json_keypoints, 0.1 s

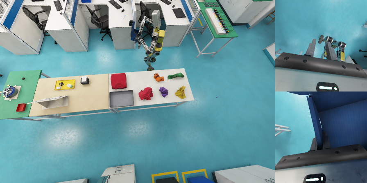R 455 115 166, 50 -2 -87, -4 -100 0, 9. L 325 330 203, 0 0 -100, 18 -98 0, 32. Base. Camera 134 1785 1682, 3 -34 -94, -98 -18 4
{"right": {"points": [394.5, 116.4, 269.8, 455.2, 129.2, 166.1, 454.1, 100.0, 166.0]}, "left": {"points": [324.6, 330.2, 323.2, 329.3, 304.6, 203.2, 320.1, 356.0, 203.3]}, "base": [0.0, 0.0, 0.000]}

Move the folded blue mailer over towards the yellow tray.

{"right": {"points": [394.1, 116.7, 270.1, 454.9, 128.0, 166.4, 454.0, 101.1, 166.4]}, "left": {"points": [324.4, 330.2, 323.3, 329.1, 304.6, 203.2, 319.9, 356.1, 203.3]}, "base": [62.4, 0.8, 0.022]}
